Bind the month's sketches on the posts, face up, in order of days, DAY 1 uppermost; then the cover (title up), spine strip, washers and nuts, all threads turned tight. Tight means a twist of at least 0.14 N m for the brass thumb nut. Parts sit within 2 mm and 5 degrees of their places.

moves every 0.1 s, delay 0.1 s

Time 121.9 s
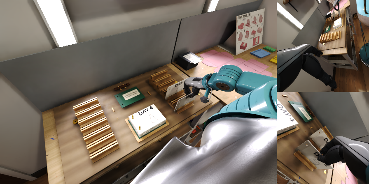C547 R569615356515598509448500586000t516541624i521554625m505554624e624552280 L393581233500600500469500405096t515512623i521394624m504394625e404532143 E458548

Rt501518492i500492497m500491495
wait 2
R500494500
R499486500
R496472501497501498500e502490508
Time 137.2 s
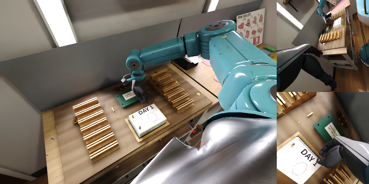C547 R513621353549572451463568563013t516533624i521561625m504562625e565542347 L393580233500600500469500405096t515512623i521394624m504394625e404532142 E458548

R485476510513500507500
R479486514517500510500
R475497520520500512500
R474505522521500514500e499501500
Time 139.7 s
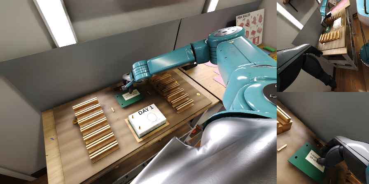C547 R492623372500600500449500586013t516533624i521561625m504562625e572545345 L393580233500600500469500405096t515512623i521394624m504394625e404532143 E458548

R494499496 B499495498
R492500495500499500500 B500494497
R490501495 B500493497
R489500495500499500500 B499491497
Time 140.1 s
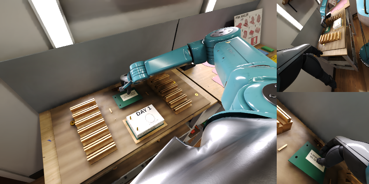C547 R489623370500600500448500585013t516533624i521561625m504562625e570546346 L393580233500600500469500405096t515512623i521394624m504394625e404532142 E458548

R488500494e488499503 B498490496
R486500492500499500500 B498489495
R485500492 B499488495
R484500492500499500500 B499487495
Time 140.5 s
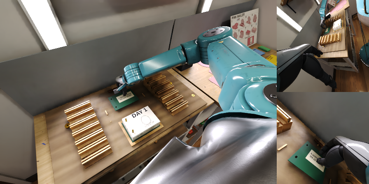C547 R483623367500600500447500585013t516533624i521561625m504562625e564546347 L393580233500600500469500405096t515512623i521394624m504394625e404532142 E458548

R483500491 B498487495
R482500489500499500500 B498486494
R482500489500498500500 B498485494
R481500490 B498485494
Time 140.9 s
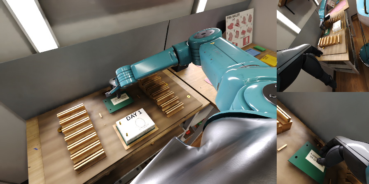C547 R476623363500600500446500584013t516533624i521561625m504562625e557547348 L393580233500600500469500405096t515512623i521394624m504394625e404532142 E458548

R481500489500499500500e481501501 B498485494
R480500488500499500500e480500501 B498484494
R480500488500498500500e480501500 B498483493
R480500488 B498483493
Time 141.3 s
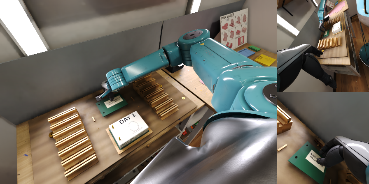C547 R467623358500600500444500583013t516533624i521561625m504562625e549548348 L393580233500600500469500405096t515512623i521394624m504394625e404532142 E458548

R480499488500499500500 B498484494
R480500487500498500500 B498484494
R480500487 B498484493
R481500488500499500500 B498485493
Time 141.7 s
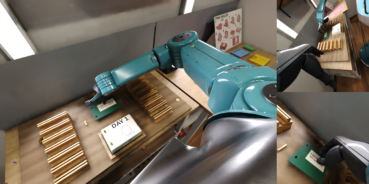C547 R459623352500600500442500582013t516533624i521561625m504562625e541550347 L393581233500600500469500405096t515512623i521394624m504394625e404532142 E458548

R482500489500499500500 B498485494
R482500489500498500500e482500497 B498485495
R483500489e483499497 B499486495
R484499490500499501500e484501496 B499487494
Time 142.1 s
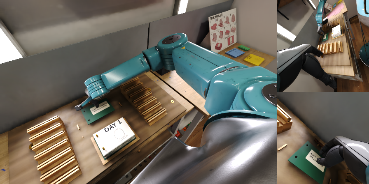C547 R451623347500600500440500580013t516533624i521561625m504562625e533550345 L393580233500600500469500405096t515512623i521394624m504394625e404532142 E458548

R485500490 B498487494
R486500490500499500500 B498488495
R488500491 B499489496
R488500492500499500500 B499491497
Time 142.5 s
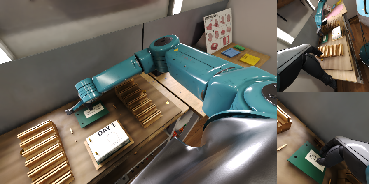C547 R444623343500600500439500580013t516533624i521561625m504562625e526551344 L393580233500600500469500405096t515512623i521394624m504394625e403532142 E458548

R489500493 B499492497
R491500494 B499493497
R493500495500499500500 B499493497
R494500496 B499495498
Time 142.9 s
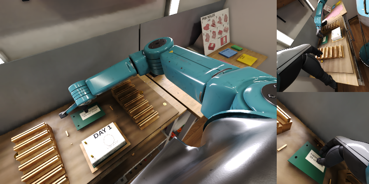C547 R440623340500600500439500579013t516533624i521561625m504562625e522552342 L393580233500600500469500405096t515512623i521394624m504394625e404532142 E458548

R495500497 B500496498
R497500498
R499500499
hold
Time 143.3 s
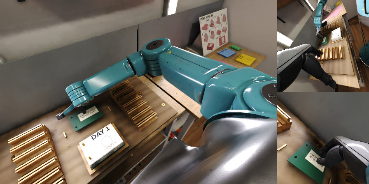C547 R439623339500600500438500579013t516533624i521561625m504562625e521552341 L393580233500600500469500405096t515512623i521394624m504394625e404532142 E458548

hold
hold
hold
E512502
E539506
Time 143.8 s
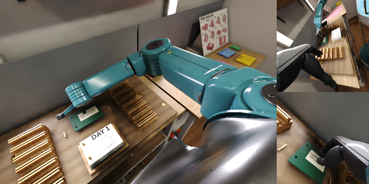C547 R439623339500600500438500579013t516533624i521561625m504562625e521553341 L393580233500600500469500405096t515512623i521394624m504394625e404532143 E458548

E571510
E594513
E598514
E580511
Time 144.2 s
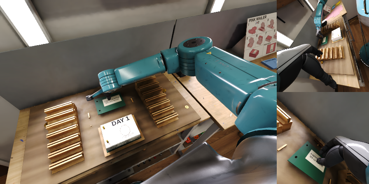C549 R474622355500600500465500594013t516533624i521561625m504562625e553552332 L399579267500600500442500419096t515512623i521394624m504394625e382531178 E475550

E549507
hold
hold
hold
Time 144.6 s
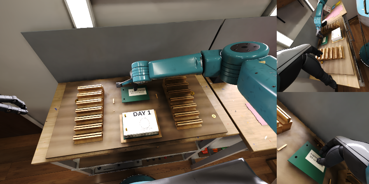C551 R501621359500600500486500599013t516533624i521561625m504562625e573551320 L409579290500600500425500433096t515512623i521394624m504394625e372530207 E488552

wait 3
Rt499499501i500502501
Rt499488503i500515502m500507502
Rt496466501i501539497m499524501
Rt500446491i500552489m500546495
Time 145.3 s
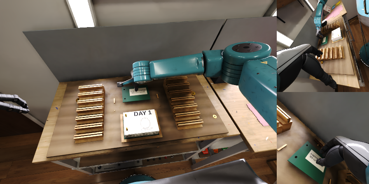C551 R502621359500600500487500599026t515527626i521570627m504565626e574551320 L409579291500600500425500434096t515512623i521394624m504394625e372530208 E488552

Rt500445482i500551482m500556485
Rt501462482
Rt500481487i500516490
Rt501492493i500506495m500510493
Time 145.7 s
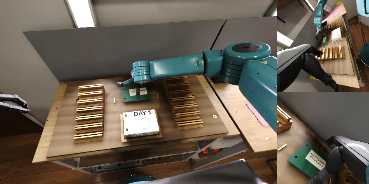C551 R502621359500600500487500599096t514468612i521626610m504623614e574551320 L409579291500600500425500434096t515512623i521394624m504394625e372530208 E488552

hold
Rt501499499m500504497
R500501500t500506506i500493506m500493506
R500504500t500512509i500488510m500488510
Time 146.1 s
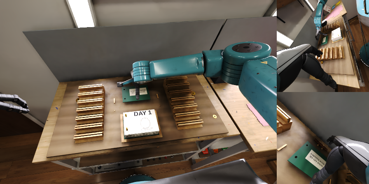C551 R502621359500600500487500599096t515464607i521630607m504630609e574551320 L409579291500600500425500434096t515512623i521394624m504394625e372530208 E488552

R499507500t500512509i500487510m500488510
R499510500t500510506i500489508m500492506
R499513499i500494504m500494504
R500513499t500504502i500496502
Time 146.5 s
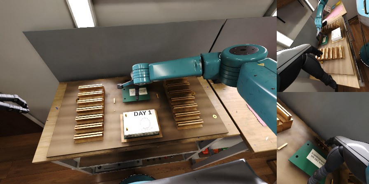C551 R502625359500600500487500599096t515477617i521616619m504617620e573553319 L409579291500600500425500434096t515512623i521394624m504394625e372530208 E488552

R500513500m500499500
R500513500t500496498i500496502m500497501
R500513500i500500501m500499500
R500513500t500501501i500501500
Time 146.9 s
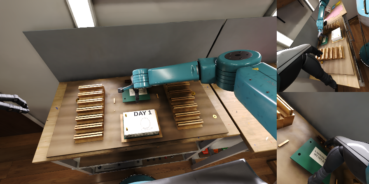C551 R501630359500600500487500599096t515478618i521612621m504613621e572556318 L409579291500600500425500434096t515512623i521394624m504394625e372530208 E488552

R500512500t500504502i500499500
R500508500t500501500i500500499
R500505500t500501500i500499500
Rt500503501i500498501m500499501
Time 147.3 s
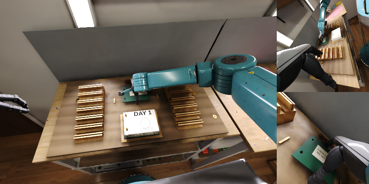C551 R501635359500600500487500599096t515479618i521612620m504613621e571559318 L409579291500600500425500434096t515512623i521394624m504394625e372530208 E488552

Rt500507503i500495502m500497501
Rt500507502i500495502
Rt500499500i500503499m500501500
Rt500496499m500503499
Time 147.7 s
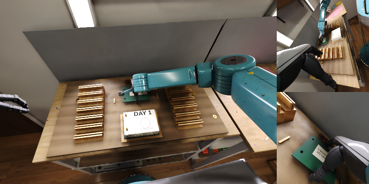C551 R501635359500600500487500599096t515486621i521607622m504611622e571560318 L409579291500600500425500434096t515512623i521394624m504394625e372530208 E488552

hold
Rt500498499
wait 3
R499499500
hold
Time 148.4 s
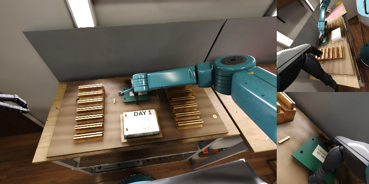C551 R501635359500600500487500599096t515481619i521612621m504614621e571559318 L409579291500600500425500434096t515512623i521394624m504394625e372530208 E488552

hold
hold
Rt500506503i500498502m500495502
Rt500509504
hold
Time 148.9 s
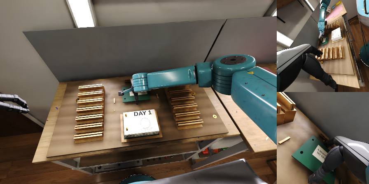C551 R501635359500600500487500599096t515483620i521612621m504611622e571559318 L409579291500600500425500434096t515512623i521394624m504394625e372530208 E488552

Rt501506502i500494502m500495501
Rt500504501m500495501
Rt500505501i500494502
Rt500509503i500494502m500496502
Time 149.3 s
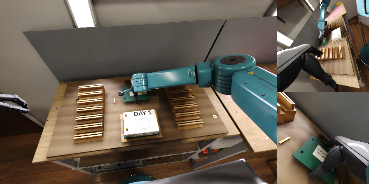C551 R501635359500600500487500599096t516489623i521608623m504606624e571559318 L409579291500600500425500434096t515512623i521394624m504394625e372530208 E488552

hold
Ri500494502
R500501500m500494501
hold
hold
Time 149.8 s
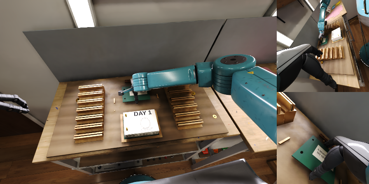C551 R501635359500600500487500599096t515488623i521607624m504605625e571559318 L409579291500600500425500434096t515512623i521394624m504394625e372530208 E488552

R500498500
R500492499e502493502
R501483496e505488503
R501474491e509486503
R502467483e512483503
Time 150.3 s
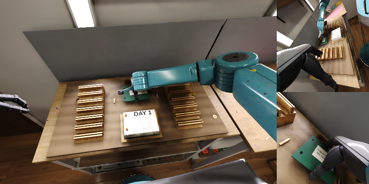C551 R501631358500600500487500599096t516488623i521606624m504605625e572557318 L409579291500600500425500434096t515512623i521394624m504394625e372530208 E488552

R503464475e513482503
R505470467e513486501
R506480459e510493500
R506489454e507499499
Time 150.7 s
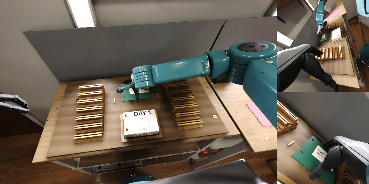C551 R503617348500600500487500599096t516488623i521606624m504605625e577550319 L409579291500600500425500434096t515512623i521394624m504394625e372530208 E488552

R507495451e503505498
R506499452e499506499
R506501456e496507499
R504503464e495509499
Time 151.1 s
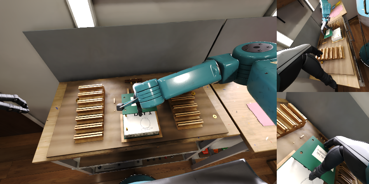C551 R506614328500600500487500599096t516488623i521606624m504605625e579551319 L409579291500600500425500434096t515512623i521394624m504394625e372530208 E488552

R503505472e494510498
R503506480e495508499
R502505487
hold
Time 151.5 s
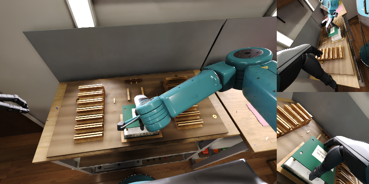C551 R507616315500600500487500599096t516488623i521606624m504605625e577555318 L409579291500600500425500434096t515512623i521394624m504394625e372530208 E488552

hold
hold
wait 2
R500503500
R499506500499500501500
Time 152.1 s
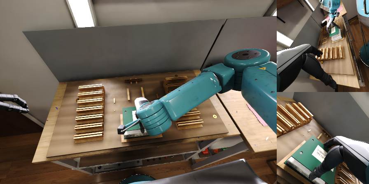C551 R507616314500600500487500599096t516488623i521606624m504605625e577555318 L409579291500600500425500434096t515512623i521394624m504394625e372530208 E488552

R499508500
R500508500499500501500
R500507499
R500506500
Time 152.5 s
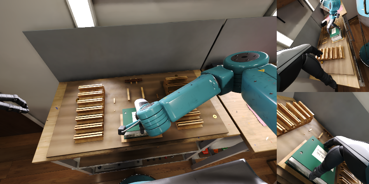C551 R507619314499600498487501599096t516488623i521606624m504605625e577557317 L409579291500600500425500434096t515512623i521394624m504394625e372530208 E488552

R500506500
R500506500
R500507500
R500508500
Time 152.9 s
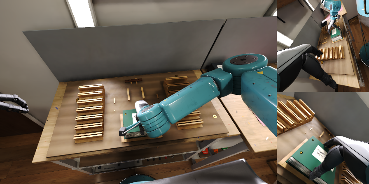C551 R507622314498600498487502599096t516488623i521606624m504605625e578559317 L409579291500600500425500434096t515512623i521394624m504394625e372530208 E488552

R500508500
R500506500
hold
R500501500
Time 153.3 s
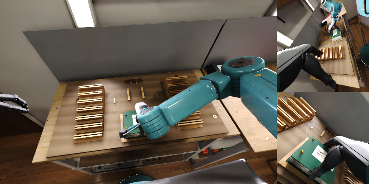C551 R507625314498600498487502599096t516488623i521606624m504605625e578560316 L409579291500600500425500434096t515512623i521394624m504394625e372530208 E488552

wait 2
Rt500503501i500496501m500497500
Rt500501500i500499500m500499500
R500499500t500500499i500501500m500501500
Rt500500499i500502499m500502500
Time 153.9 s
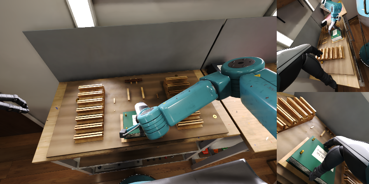C551 R507625314498600498487502599096t516487623i521606624m504604625e578561316 L409579291500600500425500434096t515512623i521394624m504394625e372530208 E488552

Rt500499499i500502499m500502500
R500500500t502497499i500503498m500503499
Rt501494497i500508495m500507497
Rt499493496i500511493m500508496
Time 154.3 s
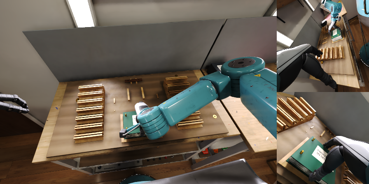C551 R507625314498600498487501599096t516485621i521606624m504607625e578561316 L409579291500600500425500434096t515512623i521394624m504394625e372530208 E488552

Rt498496498i500509495
Ri500502497
Ri500499500
R500499500
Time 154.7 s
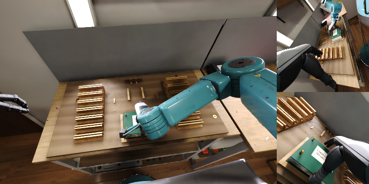C551 R507625314498600498487502599096t515479619i521615619m504615621e578561316 L409579291500600500425500434096t515512623i521394624m504394625e372530208 E488552

R500498500
R500495500e500494502
R500491501
R499484506
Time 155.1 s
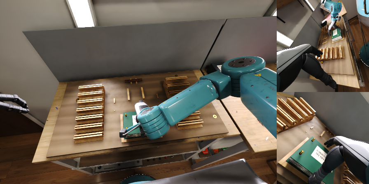C551 R507624314498600498487502599096t515479619i521614619m504615621e578560317 L409579291500600500425500434096t515512623i521394624m504394625e372530208 E488552

R499479512
R498479516501500499500
R498483516502500498500
R498490511
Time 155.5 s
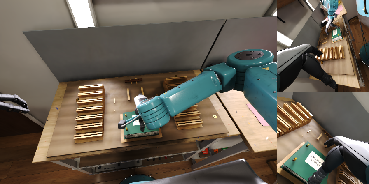C551 R507617318499600499487501599096t515479619i521614619m504615621e578555318 L409579291500600500425500434096t515512623i521394624m504394625e372530208 E488552

hold
hold
hold
Rm500498500
Rt500502501i498498502m500484502
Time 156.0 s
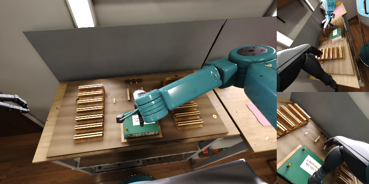C551 R506614321500600500487500599096t515479619i521614619m504615621e578553319 L409579291500600500425500434096t515512623i521394624m504394625e372530208 E488552

Rt500505503i496495503m500454492
Rt500508504i495493504m501435466
Ri496493503m502450457
Rm502476462
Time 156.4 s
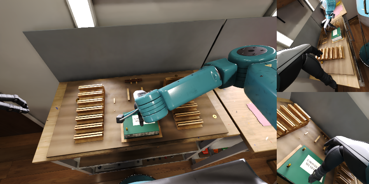C551 R506614321500600500487500599083t515485622i517609623m505556602e578553318 L409579291500600500425500434096t515512623i521394624m504394625e372530208 E488552

Rm501494482
hold
hold
R499501508t500510501i500495501e501496501
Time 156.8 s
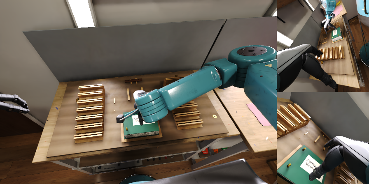C551 R506614321500600500487500599072t515488623i515605624m506544575e578553318 L409579291500600500425500434096t515512623i521394624m504394625e372530208 E488552

R498503517t500516501i500490501e502494501
R497504529t500515499i500488501e503495501
R496505538t500512493i500487495e502496501
R495506542t500512485i499487488e500496501
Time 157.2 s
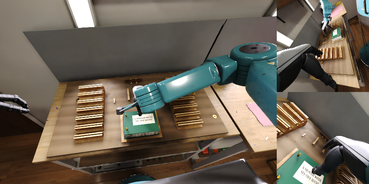C551 R505615330500600500487500599050t515504623i516594625m506544575e579551319 L409579291500600500425500434096t515512623i521394624m504394625e372530208 E488552

R494506543t501510485i501487483e497497501
R494505543t501509489i501489487e495499501
R495506543t501511495i501490494e492500502
R494506543t499501500i499501501e489500502
